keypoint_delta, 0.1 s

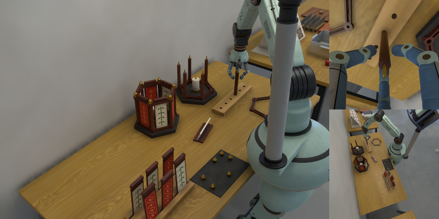R 336 926 1549, 0 100 0, -79 0 62, 29, tips 0 -23 147, 20 11 147, -20 11 147. Base. Camera 1069, -3 59 81, 100 4 0

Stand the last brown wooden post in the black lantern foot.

R500501500500499500500499500i500500499m500500499
